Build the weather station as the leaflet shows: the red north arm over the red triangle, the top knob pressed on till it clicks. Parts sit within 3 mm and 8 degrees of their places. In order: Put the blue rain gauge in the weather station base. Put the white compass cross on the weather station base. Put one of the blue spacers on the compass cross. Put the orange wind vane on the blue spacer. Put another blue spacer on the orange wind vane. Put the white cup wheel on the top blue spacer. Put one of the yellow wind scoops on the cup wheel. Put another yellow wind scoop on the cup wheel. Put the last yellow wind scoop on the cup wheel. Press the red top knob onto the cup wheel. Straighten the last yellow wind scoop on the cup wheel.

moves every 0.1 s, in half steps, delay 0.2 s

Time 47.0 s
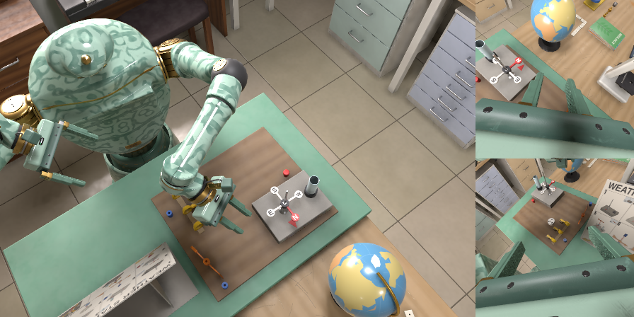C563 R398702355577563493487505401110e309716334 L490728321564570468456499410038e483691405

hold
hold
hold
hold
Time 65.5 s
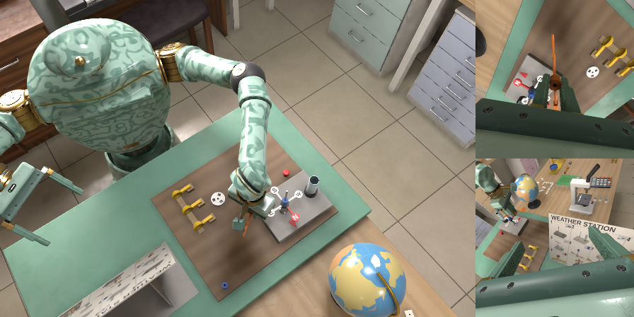C563 R398690315575557466459501409110e307710338 L498744337500600499421501561019e495696409

L584456555502558500500
L572486548500548500500e523506535
L554516536500536500500
L532534521501522498500
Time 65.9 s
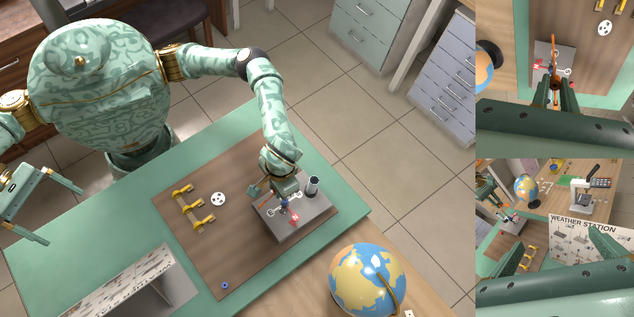C563 R398690315575557466459501409110e307710338 L515734348500600499454501589019e499692418

L515532509501512498500
L503526503500506500500
L499520502
L499514502
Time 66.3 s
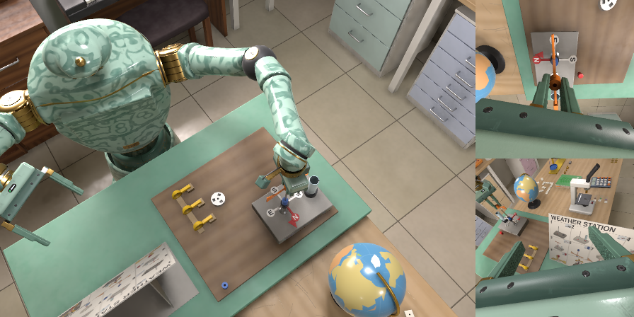C563 R398690315575557466459501409110e307710338 L521741352500600499467501594019e503695422

L500508500
L500504500
hold
hold
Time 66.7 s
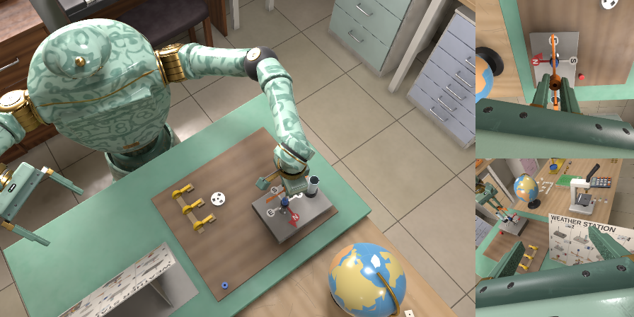C563 R398690315575557466459501409110e307710338 L521743352500600499467501595019e505697423

hold
L499500502500502500500
L500504502500504500500
L502506501
L500508500
L498510500
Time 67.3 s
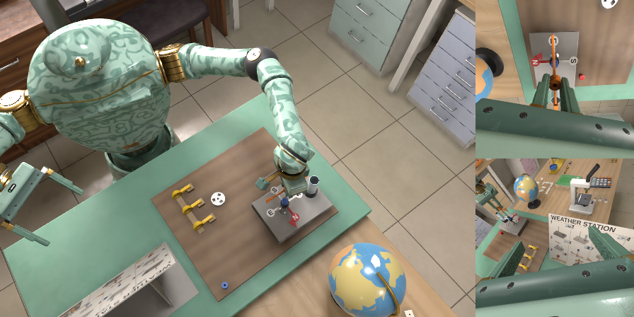C563 R398690315575557466459501409110e307710338 L521744352500600499468501595019e505698423

L499512502
L500508502
L500508502500500500500
L500500500
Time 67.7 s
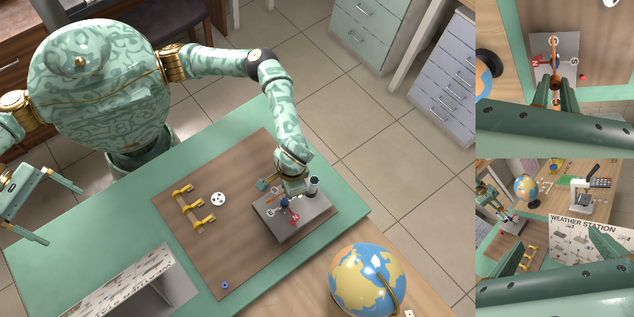C563 R398690315575557466459501409110e307710338 L521746352500600499469501595019e505698423

hold
hold
hold
hold
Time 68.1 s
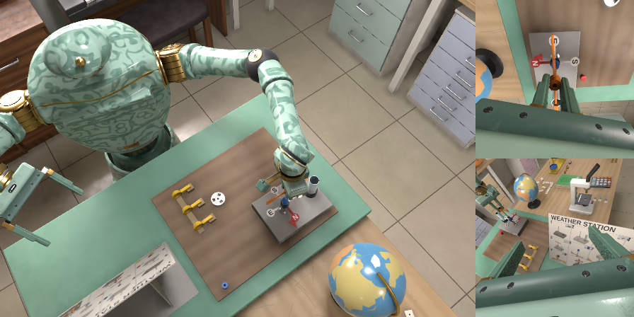C563 R398690315575557466459501409110e307710338 L521746352500600499469501595019e505699423

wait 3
L500500502
L499504502
hold
L500502500
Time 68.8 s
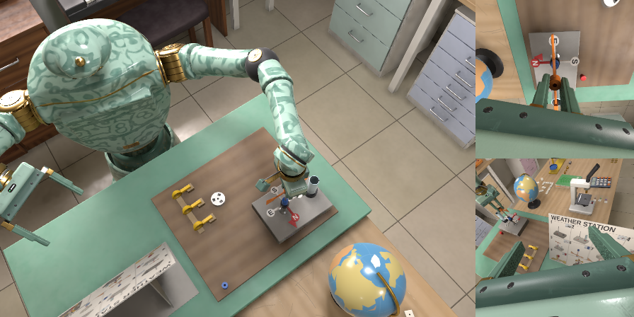C563 R398690315575557466459501409110e307710338 L521746352500600499469501595019e505699423

hold
hold
hold
L499510502
L499522502
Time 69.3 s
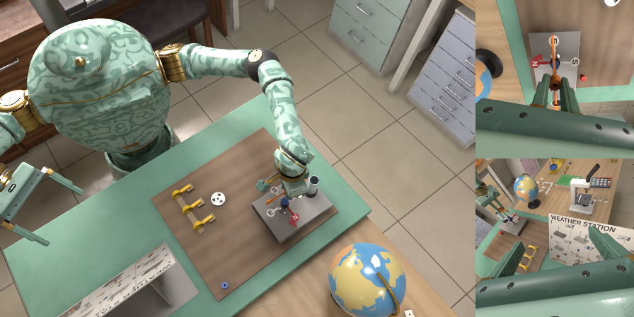C563 R398690315575557466459501409110e307710338 L521747352500600499469501595019e506699423

L500536502
L500544502
L499546502
L499542502500502500500
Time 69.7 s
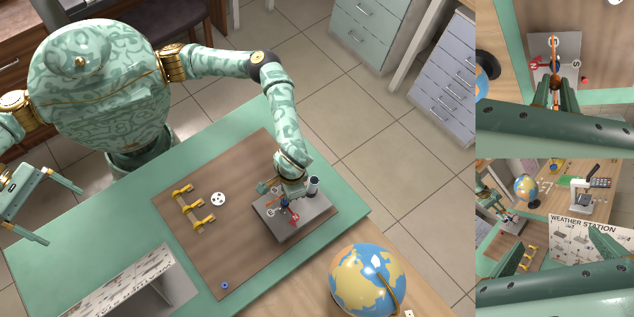C563 R398690315575557466459501409110e307710338 L521753352500600499469501595018e507701423

L498532500
L498524500
L499516502
L499510502
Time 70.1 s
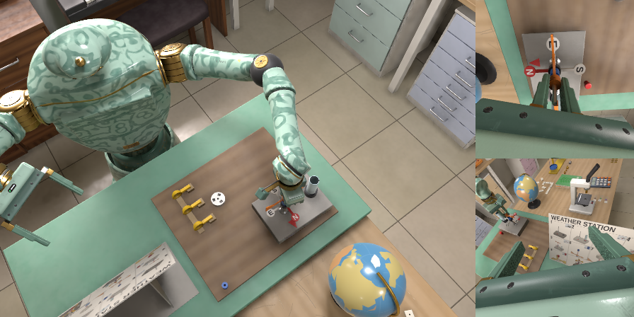C563 R398690315575557466459501409110e307710338 L521761352500600499470501595018e509705424

hold
hold
hold
L499498502500500500514
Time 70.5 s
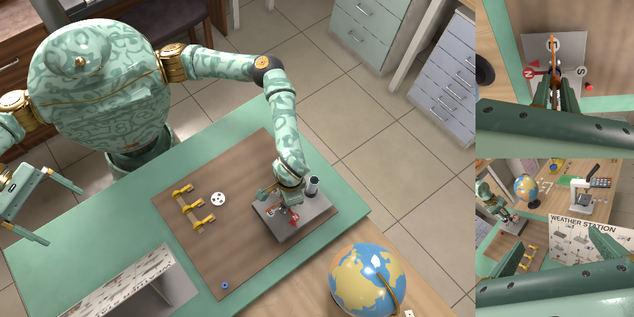C563 R398690315575557466459501409110e307710338 L521763352500600499470501595018e509706424

hold
hold
L500500500
L500494500
L498470499
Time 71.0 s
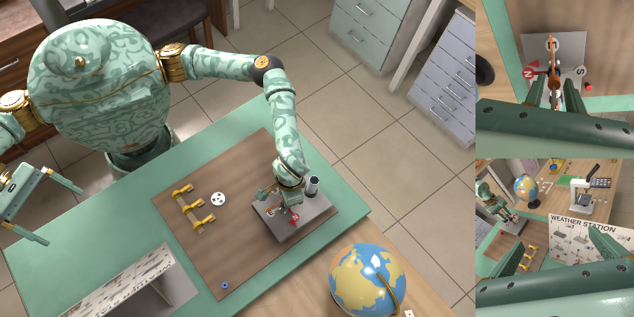C563 R398690315575557466459501409110e307710338 L521763352500600499470501595032e509706424

L490446492498498500500
L464448470498490507500
L433464445496480516500
L416484428491470523500
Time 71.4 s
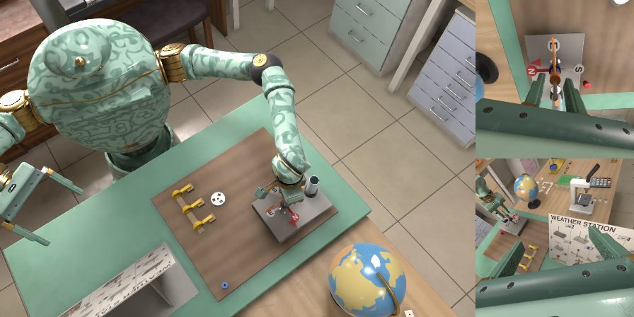C563 R398690315575557466459501409110e307710338 L520756351499600498468502595032e508704423

L413494423484462529500
L415498424479456530500
L420496427477454531503
L424496428473454532500
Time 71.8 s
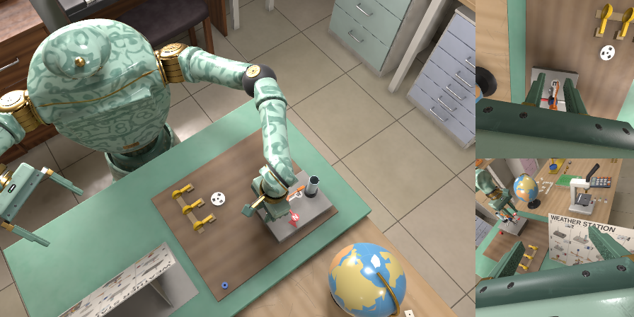C563 R398690315575557466459501409110e307710338 L503753336483598489448501585032e503705414

L428498427470454530500
L433506430468452527500
L437518431467452523503e514536507
L448538441464452519500e518542514
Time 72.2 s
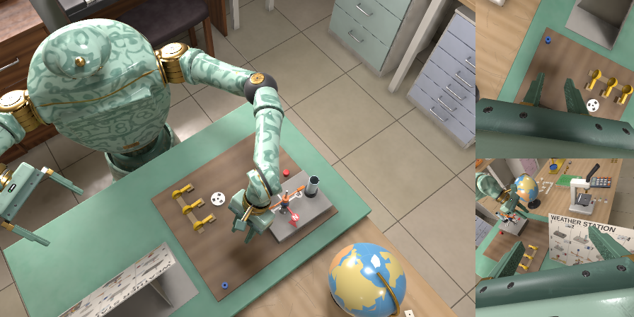C563 R398690315575557466459501409110e307710338 L488752321471589464423500563035e504711412

L461560450463452517500e518548516
L480580468463454516500
L492590484464460511500
L496584493467468508500
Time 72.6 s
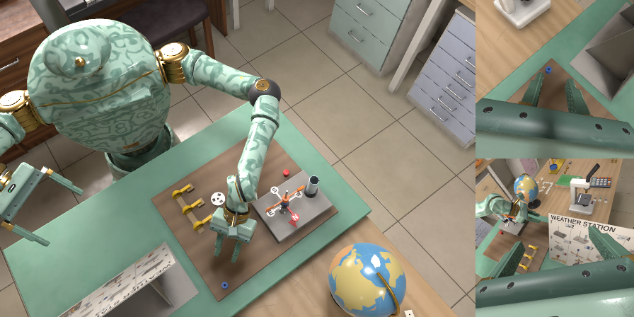C563 R398690315575557466459501409110e307710338 L478762309478574436406501533038e507719414

L497570495475476506500
L498552492484486504500
L498538492492492502500
L500522490
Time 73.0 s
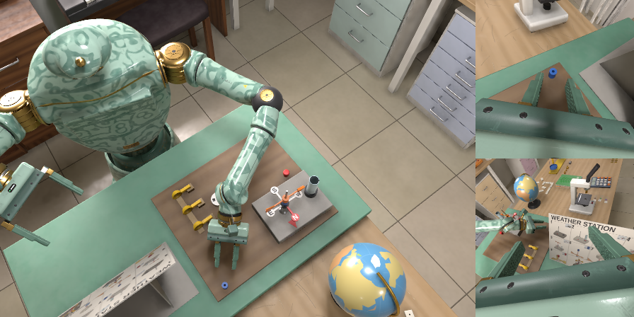C563 R398690315575557466459501409110e307710338 L478779306491559420401500511038e509732417

L500512490
L499504494
hold
hold
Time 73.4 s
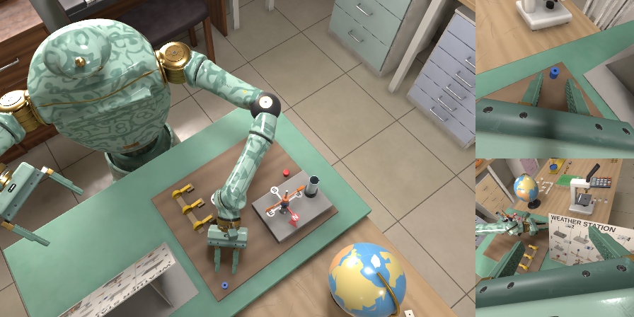C563 R398690315575557466459501409110e307710338 L478783304492557418400499509038e508737415

hold
hold
L498510484498500499500
L496522468
L494528460
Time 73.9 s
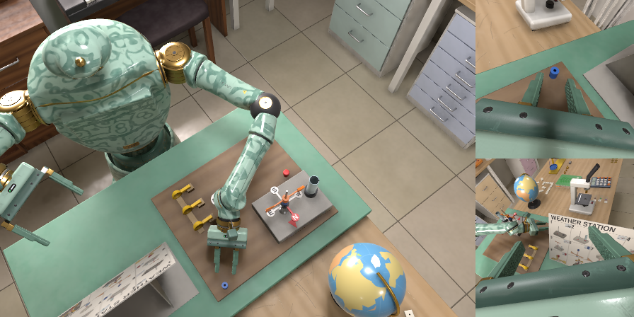C563 R398690315575557466459501409110e307710338 L478784304492557418400500509038e508737415

L497526462
L497520470
L497514480500500498500
L498506490
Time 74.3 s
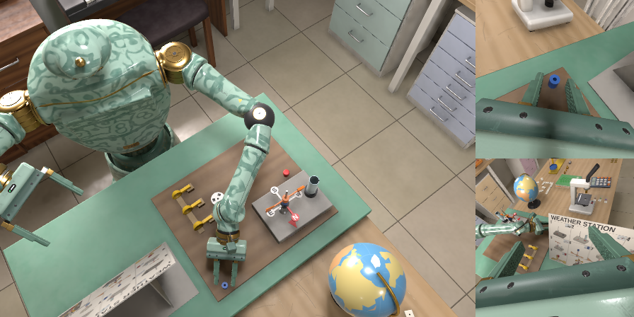C563 R398690315575557466459501409110e307710338 L477789295492556418400500509038e503741408

hold
hold
L500498502
hold
hold
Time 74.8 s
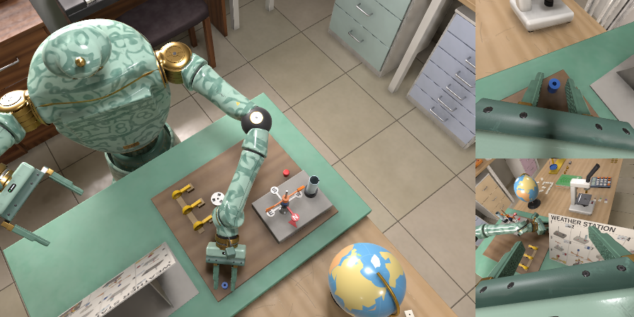C563 R398690315575557466459501409110e307710338 L477791293493556418400501509038e501742406

hold
L500498502
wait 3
L500500502500500500470
hold
hold
L500498500
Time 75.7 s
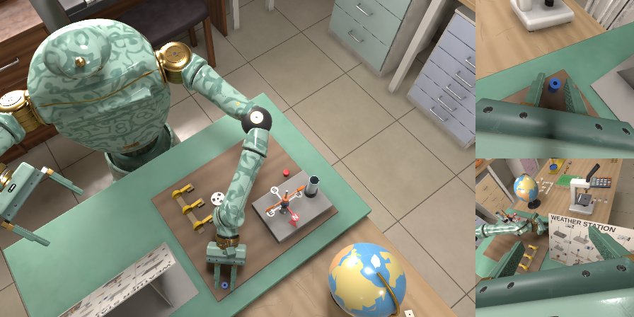C563 R398690315575557466459501409110e307710338 L477791294493556418400501509019e501742406

L500488500e500486498
L500470500
L501444504
L507420511
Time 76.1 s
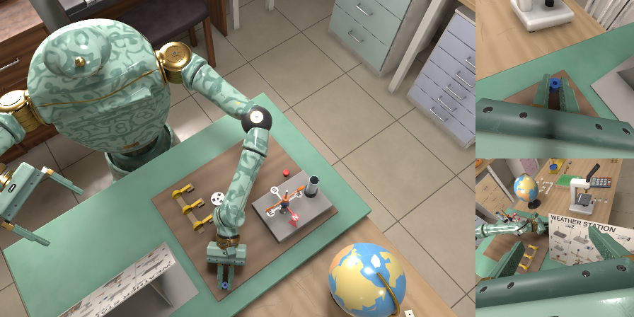C563 R398690315575557466459501409110e307710338 L477790294493556418400501509017e501741406

L517404520
L530400536
L542410551e535444557
L551422565
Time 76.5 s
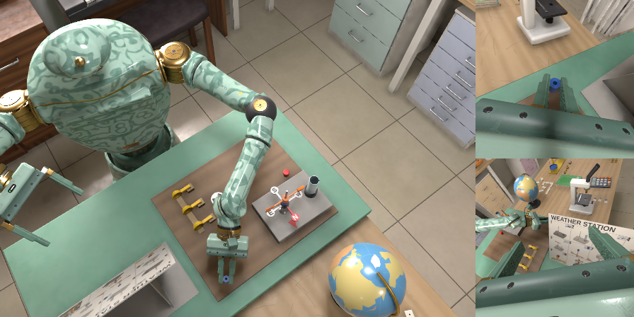C563 R398690315575557466459501409110e307710338 L479775296493556418400501509017e505732409

L558434574500498502500
L564442581
L564446583
L564448583502500500500
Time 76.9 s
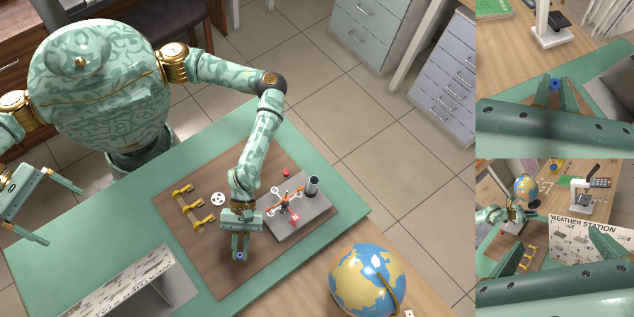C563 R398690315575557466459501409110e307710338 L489759308493556417400500508017e512723423

L566448582
L566448582
L566450582500498502500
L566450582
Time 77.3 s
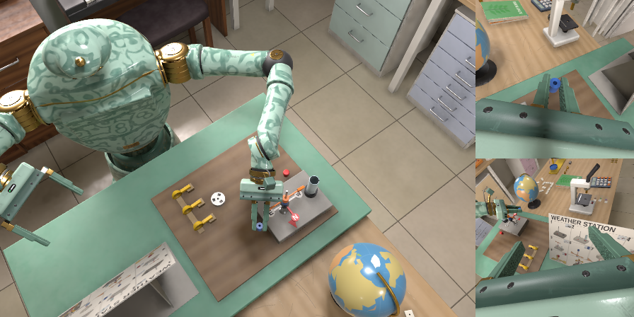C563 R398690315575557466459501409110e307710338 L504746327494556418400501508017e517721442

L561458578
L554470567
L541488549
L527506532
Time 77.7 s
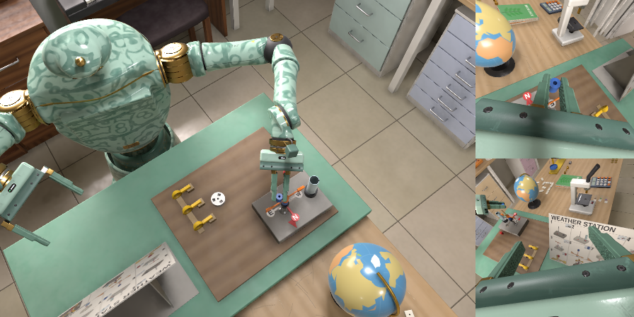C563 R398690315575557466459501409110e307710338 L517737344494556418400500507017e518723458

L515516517
L506518509
L501516504
L498512500
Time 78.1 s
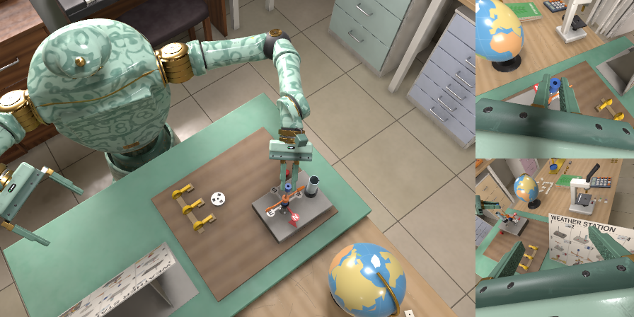C563 R398690315575557466459501409110e307710338 L522739350494556418400500507017e518725465

L500506500
hold
hold
hold
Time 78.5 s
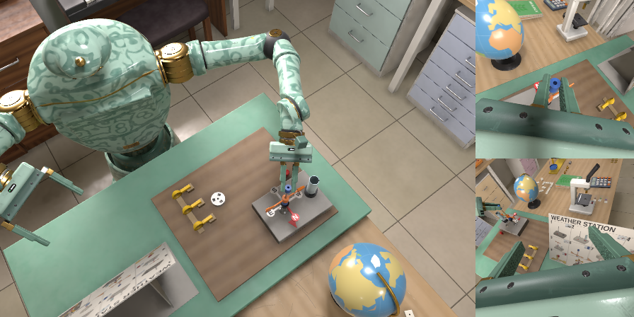C563 R398690315575557466459501409110e307710338 L522741350494557418400500507017e518725465

L498500500
L497504503500500498500
L497508503
L497508503
L499508502
L500510502
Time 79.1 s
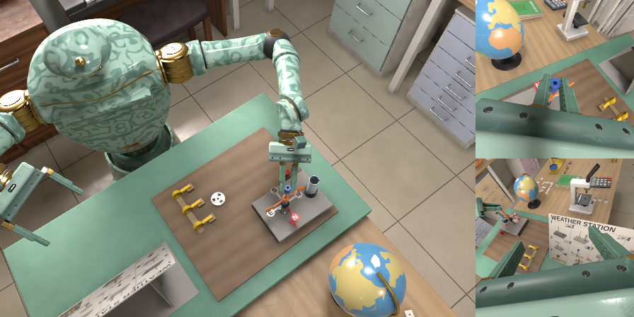C563 R398690315575557466459501409110e307710338 L522742350494557418400501507017e518726466

L500510500
hold
L498500500
hold
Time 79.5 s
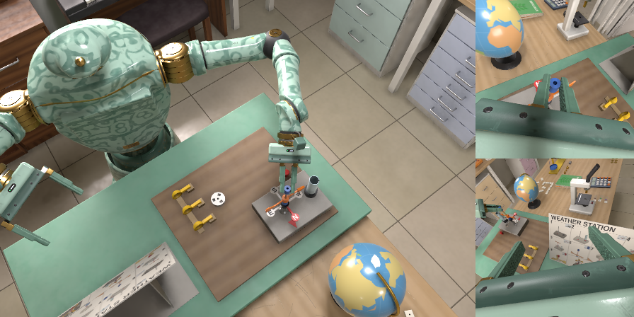C563 R398690315575557466459501409110e307710338 L522744350495556418400501507017e518726466

hold
L499510502
L499522502498500499500
L498534500
L498540500
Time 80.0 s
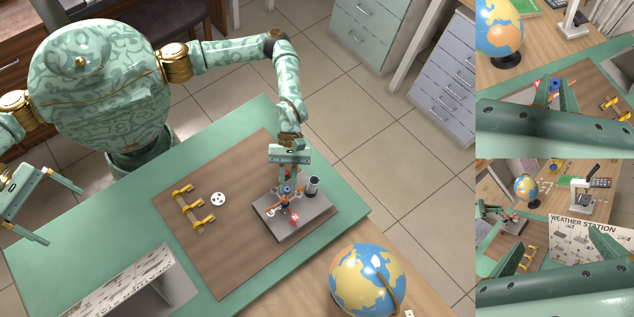C563 R398690315575557466459501409110e307710338 L522745350495557418400501507017e518726466

L498536500
L499526502
L499516502
L499512502
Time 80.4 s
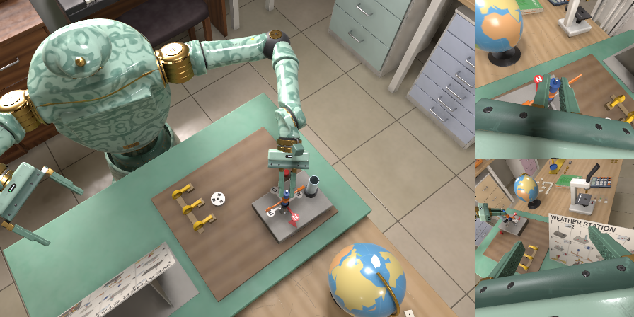C563 R398690315575557466459501409110e307710338 L522753350495556417400501507017e518728467

hold
hold
hold
L498500500500500500513
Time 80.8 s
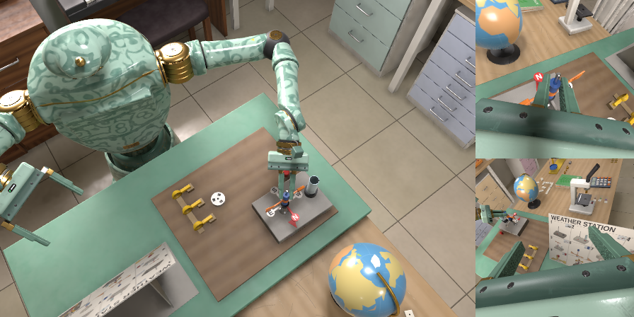C563 R398690315575557466459501409110e307710338 L522755350495556417400501507017e518728468

hold
hold
hold
L500494506
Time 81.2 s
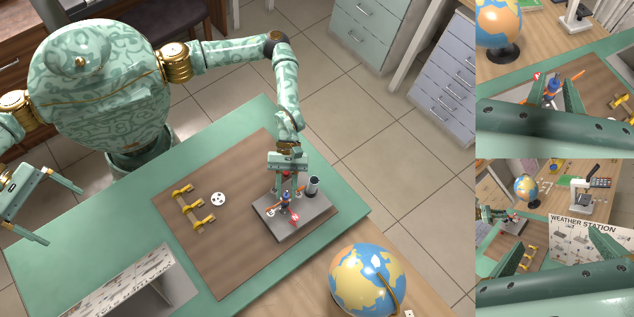C563 R398690315575557466459501409110e307710338 L522756350495556417400501507030e518728468

L497482528
L488472550500502500500
L454488557502512501500
L419514547502526501504
L407530533504534499500
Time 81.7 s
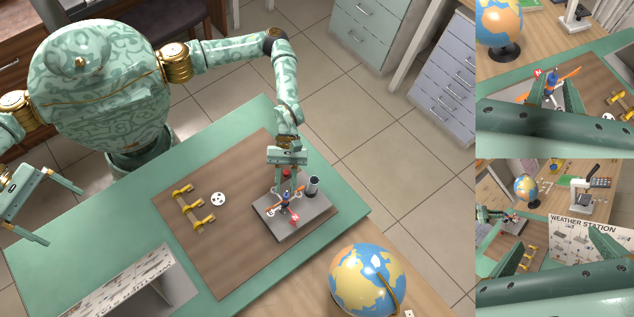C563 R398690315575557466459501409110e307710338 L521753355495556417400502507030e516729473

L412534526504540499513
L419532522504542501500
L423532521504542501514
L425532521504542499500
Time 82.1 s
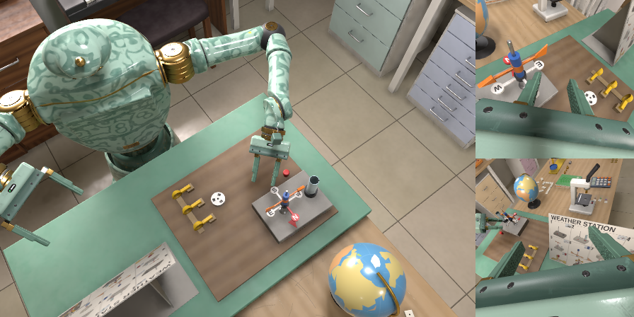C563 R398690315575557466459501409110e307710338 L506756362481558420403502525046e515730478

L429534520504540499505
L431540519504540499500
L437550520504540499500
L452560516504536499500
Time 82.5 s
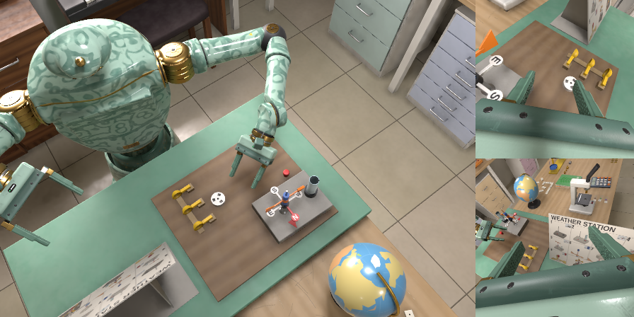C563 R398690315575557466459501409110e307710338 L489764367457560433416501555066e515730476

L469566510503530497500
L483558504501520498500e508500467
L487544499500512500500e506498474
L490524494e504498483
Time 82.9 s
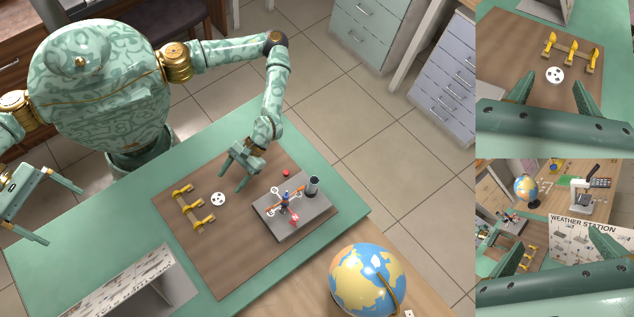C563 R398690315575557466459501409110e307710338 L479775370443562446431501573066e517731470

L490516494e502500485
hold
hold
L498500500
